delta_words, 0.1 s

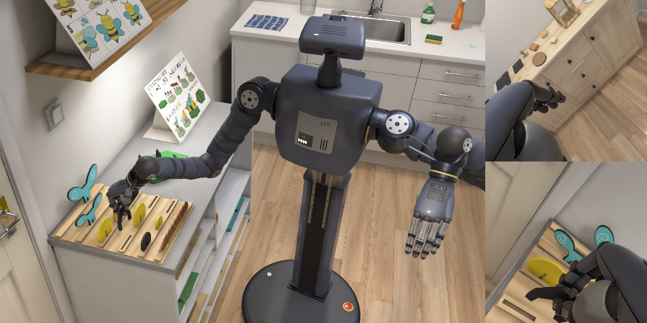R -387 1069 1146, -1 100 0, -97 -1 25, 2, tips 16 37 124, 21 55 126, 4 54 125, -13 52 122, -27 51 109. L 411 766 759, 0 100 0, 46 0 89, 96, tips 15 12 123, 21 -106 124, 4 -106 125, -13 -107 122, -28 -104 102. Base. Camera 1223, 1 60 80, 100 -2 0

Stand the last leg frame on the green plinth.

R right 11 up 24 away 41 ccw 5 tipleft 2 close 2t500511497i499493498m500498499r500499500l500500500 L up 1 away 1 tipaway 0 B500500500
